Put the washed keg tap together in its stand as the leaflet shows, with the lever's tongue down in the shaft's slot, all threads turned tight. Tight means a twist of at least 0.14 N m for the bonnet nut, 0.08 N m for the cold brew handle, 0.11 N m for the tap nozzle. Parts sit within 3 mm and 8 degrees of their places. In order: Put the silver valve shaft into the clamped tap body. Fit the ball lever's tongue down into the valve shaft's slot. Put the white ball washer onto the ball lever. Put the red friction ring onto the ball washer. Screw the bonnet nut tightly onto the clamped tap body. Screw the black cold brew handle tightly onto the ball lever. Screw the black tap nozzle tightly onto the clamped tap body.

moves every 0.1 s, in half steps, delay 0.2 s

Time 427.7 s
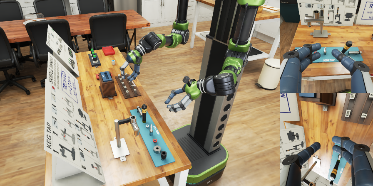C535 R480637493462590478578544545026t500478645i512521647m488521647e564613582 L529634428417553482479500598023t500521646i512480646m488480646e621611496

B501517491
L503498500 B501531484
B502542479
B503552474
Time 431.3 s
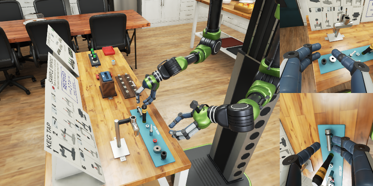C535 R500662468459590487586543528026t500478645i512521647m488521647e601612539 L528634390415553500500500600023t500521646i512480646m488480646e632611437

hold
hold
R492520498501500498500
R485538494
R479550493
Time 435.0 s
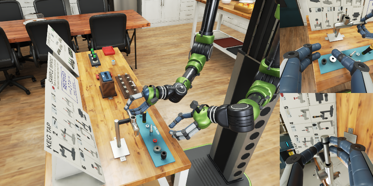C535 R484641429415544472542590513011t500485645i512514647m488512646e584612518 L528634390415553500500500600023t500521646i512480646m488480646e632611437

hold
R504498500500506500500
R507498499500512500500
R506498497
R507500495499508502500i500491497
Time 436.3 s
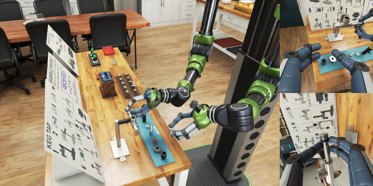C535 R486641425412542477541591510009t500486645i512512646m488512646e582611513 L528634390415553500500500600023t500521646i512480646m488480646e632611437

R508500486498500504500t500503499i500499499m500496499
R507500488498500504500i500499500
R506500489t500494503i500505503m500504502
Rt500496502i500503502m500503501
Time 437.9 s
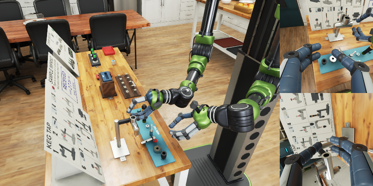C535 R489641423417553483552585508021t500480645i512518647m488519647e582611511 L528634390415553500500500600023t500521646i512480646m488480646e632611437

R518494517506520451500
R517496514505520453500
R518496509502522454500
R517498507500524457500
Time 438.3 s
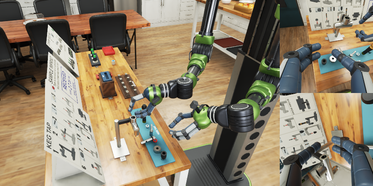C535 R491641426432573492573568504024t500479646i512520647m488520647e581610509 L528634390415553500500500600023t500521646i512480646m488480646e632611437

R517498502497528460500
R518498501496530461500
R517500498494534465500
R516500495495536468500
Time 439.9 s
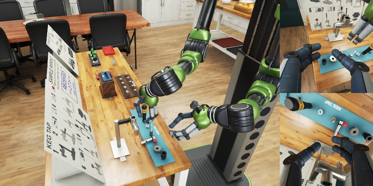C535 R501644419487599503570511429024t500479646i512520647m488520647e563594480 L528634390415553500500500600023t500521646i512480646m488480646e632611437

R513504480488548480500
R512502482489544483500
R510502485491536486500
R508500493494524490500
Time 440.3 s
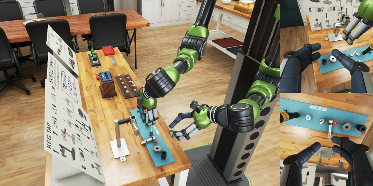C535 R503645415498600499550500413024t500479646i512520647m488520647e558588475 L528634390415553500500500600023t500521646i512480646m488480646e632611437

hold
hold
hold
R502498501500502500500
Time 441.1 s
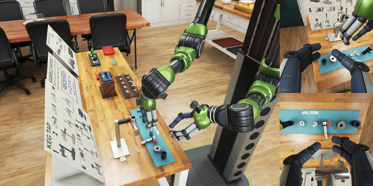C535 R504645414502600496540496408024t500479646i512520647m488520647e556586473 L528634390415553500500500600023t500521646i512480646m488480646e632611437

R503506504e500506500 L501504503e498506499
R503520504e500520500 L501518503e498522499
R503538504e500538500 L501538503e498538499
R501556503e498550499 L501556503e498552499
R501566503e498556499 L501568503e500558500
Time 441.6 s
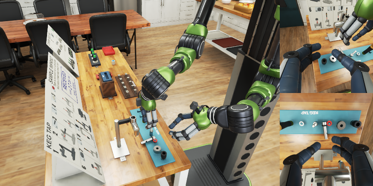C535 R505648414502600496540496408024t500479646i512520647m488520647e556588473 L528636390415553500500500600023t500521646i512480646m488480646e632613437

R501568503e498558499 L501568503e500560500
R501560503e498558499 L503562504e500560500
R501546503e500560500 L503546504e498560499
hold
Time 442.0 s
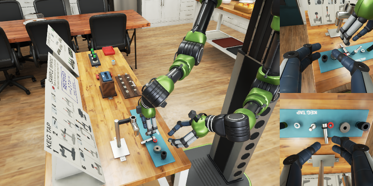C535 R504658414502600496540496408024t500479646i512520647m488520647e556597473 L527647390415553500500500600023t500521646i512480646m488480646e632622437

hold
L502502501
hold
hold
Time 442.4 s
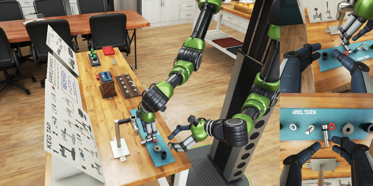C535 R504662414502600496540496408024t500479646i512520647m488520647e556602473 L528650390415553500500500600023t500521646i512480646m488480646e632628437

hold
R502504501
R502524501
R501548503
R501560503
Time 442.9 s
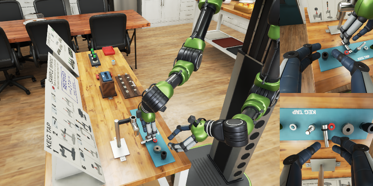C535 R504662414502600496540496408024t500479646i512520647m488520647e556602473 L528650390415553500500500600023t500521646i512480646m488480646e632628437

R503558504t500504500i500495500m500496500
R503544504t500505500m500495500
R503528504t500505500i500494500m500495500
Rt500505500i500494500m500495500
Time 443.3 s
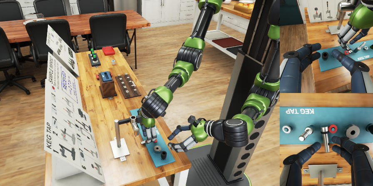C535 R504671414502600496540496408020t500481646i512518647m488518647e555601472 L528650390415553500500500600023t500521646i512480646m488480646e632628437

Rt500505500i500494500m500495500
Rt500505500m500495500
Rt500502499i500497499m500498499
Rt500506497i500495497m500496498
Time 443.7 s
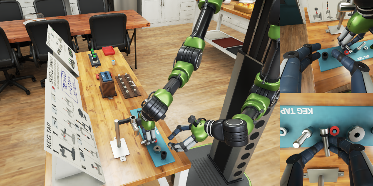C535 R504673414501600496540496408011t500485646i512513647m488513647e555600472 L528650390415553500500500600023t500521646i512480646m488480646e632628437

R502504501t500510495i500492496m500493496
R504490502
R505474503496498503500i500492497m500493497
R510454507493492510500
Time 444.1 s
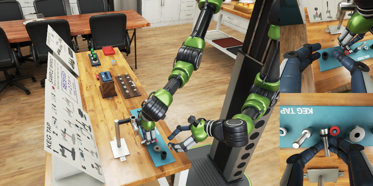C535 R504673414502600497540496408009t500486644i512512647m488513646e555601472 L528650390415553500500500600023t500521646i512480646m488480646e632628437

R516444513491486516500
R515452515492486514500
hold
hold
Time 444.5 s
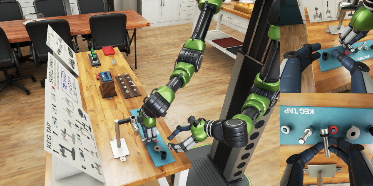C535 R505667414497600493544495410009t500486644i512512647m488512646e560607477 L528650390415553500500500600023t500521646i512480646m488480646e632628437

hold
hold
hold
hold
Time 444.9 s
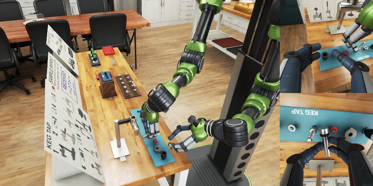C535 R506665415495600492547495412009t500486644i512512647m488512646e561609479 L528650390415553500500500600023t500521646i512480646m488480646e632628437

hold
R503498504
hold
hold
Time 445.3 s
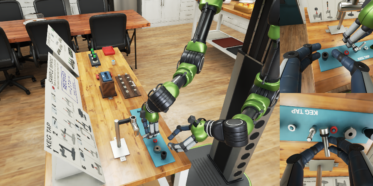C535 R506664415495600492547495412009t500486644i512512647m488512646e561609479 L528650390415553500500500600023t500521646i512480646m488480646e632628437

R501494503 L501494503
R503482504e500484500 L501482503e498486499
R503464504e500466500 L501464503e498468499
R503444504e500450500 L501446503e498452499
R501430503e498442499 L503432504e499444497
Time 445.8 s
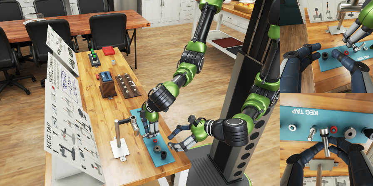C535 R506662415495600492547495412009t500486644i512512647m488512646e561607479 L528648390415553500500500600023t500521646i512480646m488480646e632626437

R501432503e498440499 L503432504e499442497
R501432503e498440499 L501432503e499442497
R501436503e498440499 L501438503e499442497
R501440503e498440499 L501440503e498442499
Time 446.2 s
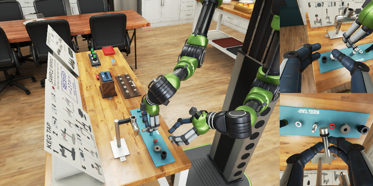C535 R506653415495600492547495412009t500486644i512512647m488512646e561598479 L528638390415553500500500600023t500521646i512480646m488480646e632617437

R501448503e500440500 L501448503e500442500
R501462503e500448500 L503462504e500448500
hold
hold
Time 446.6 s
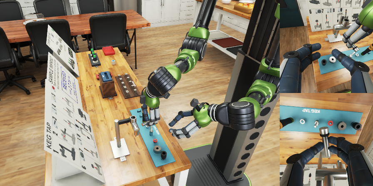C535 R506644415495600492547495412009t500486644i512512647m488512646e561590479 L528630390415553500500500600023t500521646i512480646m488480646e632609437

L502496501
hold
hold
R500496504503494504500
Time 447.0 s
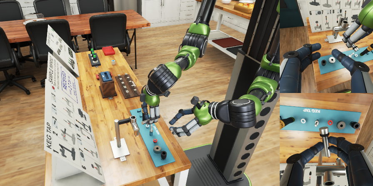C535 R506643415495600492547495412009t500486644i512512647m488512646e561588479 L528629390415553500500500600023t500521646i512480646m488480646e632606437

R497494510506486506500
R494492515510476510500
R492492519514466512500
R490492519517460516500t500509497i500491497
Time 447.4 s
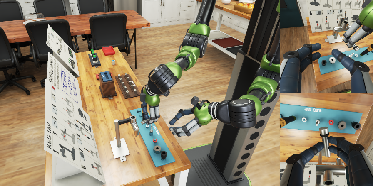C535 R505643416493600494550498413009t500486644i512512647m488512646e561588479 L528629390415553500500500600023t500521646i512480646m488480646e632606437

R489490521518456517500
R488490523518456517500
R487490525518456517500
R488490523518456517500
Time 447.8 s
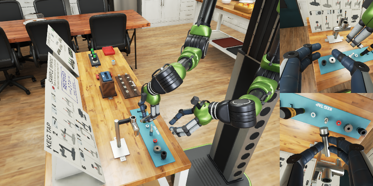C535 R503642419486599501569511428009t500486645i512512647m488512646e565591482 L528629390415553500500500600023t500521646i512480646m488480646e632606437

R488492523517456518500
R487492520516458520500
R487494520515458522500
R487492520515460522500
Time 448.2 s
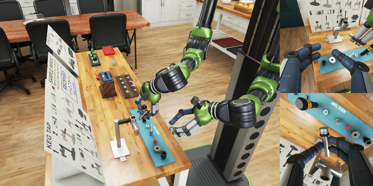C535 R501641422478597505580522445009t500486645i512512647m488512646e568594485 L528629390415553500500500600023t500521646i512480646m488480646e632606437

R486494517516460525500
R486494517513462527500
R487494516512464529500
R485496515511464531500
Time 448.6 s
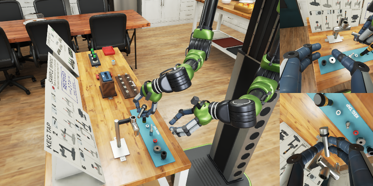C535 R498640425463593507587537468009t500486645i512512647m488512646e573599492 L528629390415553500500500600023t500521646i512480646m488480646e632606437

R483496514510466533500
R483498514506466535500
R483498511505468537500
R483500511502468538500
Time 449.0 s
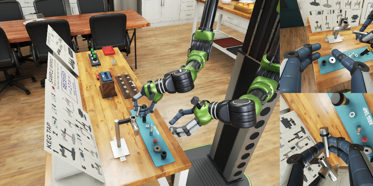C535 R495639426447585504584553486009t500486645i512512647m488512646e577602500 L528629390415553500500500600023t500521646i512480646m488480646e632606437

R482500508502470539500
R482502508501470541500
R480502507500470543500
R481502506498470542500
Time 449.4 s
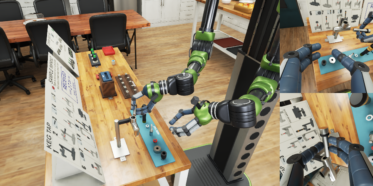C535 R491639427431572495573569500009t500486645i512512647m488512646e580605508 L528629390415553500500500600023t500521646i512480646m488480646e632606437

R483502502496470541500
R486506497494468537500
R489506492488468535500
R493508487488472527500
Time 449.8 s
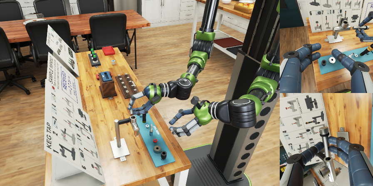C535 R488639427419556483555583509009t500486645i512512647m488512646e583607514 L528629390415553500500500600023t500521646i512480646m488480646e632607437

R498506487486476522500i500490496m500493498
R500504491491484513500
hold
R503500499498496504500
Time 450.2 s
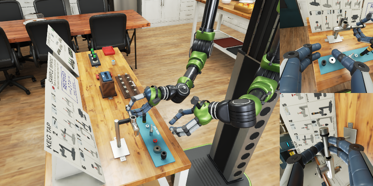C535 R487640425416543468542590510009t500486645i512512647m488513646e583607516 L528629390415553500500500600023t500521646i512480646m488480646e632607437

hold
hold
hold
hold
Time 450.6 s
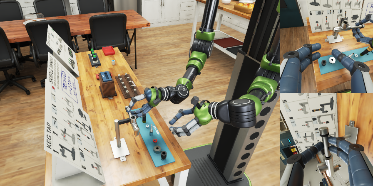C535 R487641425416542467541591510009t500486645i512512647m488513646e583607516 L528629390415553500500500600023t500521646i512480646m488480646e632607437

R500498500
R500498500498500499500
R501498498
R502498496
R503498495
R503498495
R503498495
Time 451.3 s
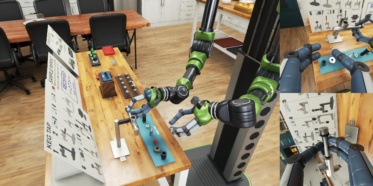C535 R487641424416542466541591510009t500486645i512512647m488513646e583607516 L528629390415553500500500600023t500521646i512480646m488480646e632607437

R506498494
R506498494
R506498492
R505498491
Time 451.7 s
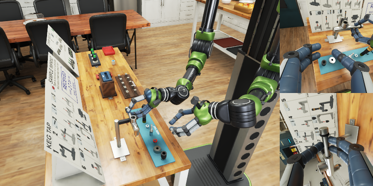C535 R487641423416542466541591510009t500486645i512512647m488513646e582607515 L528629390415553500500500600023t500521646i512480646m488480646e632607437

R506498489
R506498489
R506498489
hold
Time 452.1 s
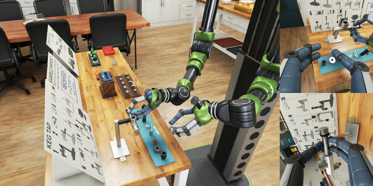C535 R487641421416542466541591510009t500486645i512512647m488513646e582606514 L528629390415553500500500600023t500521646i512480646m488480646e632607437

hold
hold
hold
hold
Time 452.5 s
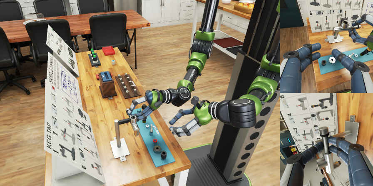C535 R488641420416542466541590510009t500486645i512512647m488513646e582606513 L528629390415553500500500600023t500521646i512480646m488480646e632607437

hold
R503498499
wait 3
R500500500t500504499i500495498m500496499
R500502500t500501500i500499500m500499500
Rt500499500i500502500m500502500
Rt500497500i500503500m500503500
R502500501t500496500i500504500m500504500
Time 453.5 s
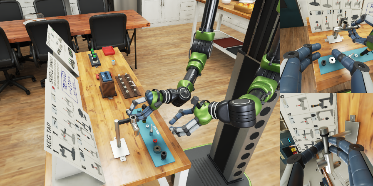C535 R488641420416542466541591510010t500486645i512513647m488513647e581606512 L528629390415553500500500600023t500521646i512480646m488480646e632606437

R501500503501500498500t500492500i500509500m500508500
R498498508507500488500t500494500i500507500m500508500
R495496513512502473500m500505500
R491494516516502461500
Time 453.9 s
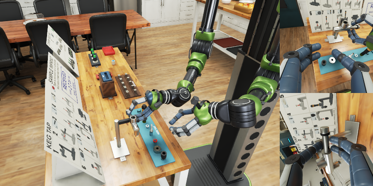C535 R488641420416543466542590510022t500480645i512519647m488519647e581606512 L528629390415553500500500600023t500521646i512480646m488480646e632607437

R491492516519502456500t500504500i500494499m500495500
R491492516519502456500
R492490514518500458500t500504500m500495500
R496492512514500469500t500504500i500495500m500495500
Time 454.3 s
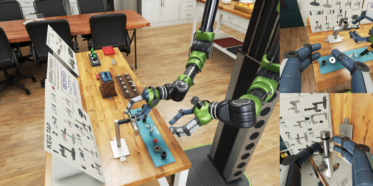C535 R486641422425561472559579516024t500479645i512519647m488520647e581606514 L528629390415553500500500600023t500521646i512480646m488480646e632607437

Rt500504500i500500501m500495500
Rt500504500i500501500m500495500
R502498501502500496500t500505500m500494500
R502498501t500501499i500497499m500498499
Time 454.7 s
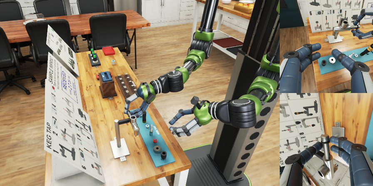C535 R486641424436573477570568521014t500484645i512516647m488514647e580606513 L528629390415553500500500600023t500521646i512480646m488480646e632607437

Rt500505498i500493498m500496498
Rt500508496i500490497m500492496
Rt500510496
Rm500492497
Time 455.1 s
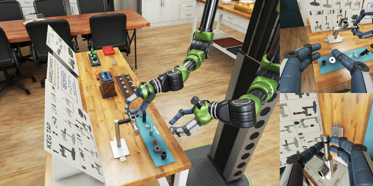C535 R486641424437574477571567522012t500485645i512515646m488513647e580606513 L528629390415553500500500600023t500521646i512480646m488480646e632607437

hold
hold
R504498502502502501500t500511496i500491497m500491497
R504496500508506502500i500490497
R504494500509508509500m500491496
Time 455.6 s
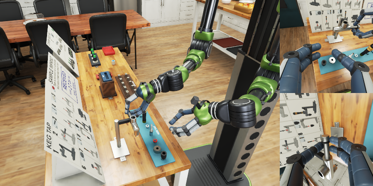C535 R486641423437574478571567522010t500486645i512515646m488512646e580606513 L528629390415553500500500600023t500521646i512480646m488480646e632607437

R507496499505506516500
R508500498498504524500
R509502496494502528500
R508502493490500531500
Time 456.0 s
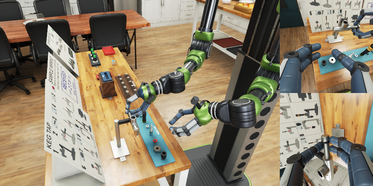C535 R486640423432571482567571521010t500486645i512515647m488512646e580606511 L528629390415553500500500600023t500521646i512480646m488480646e632607437

R508502493490500531500
R509502491489498533500
R509502491489500533500
R509502491487498532500
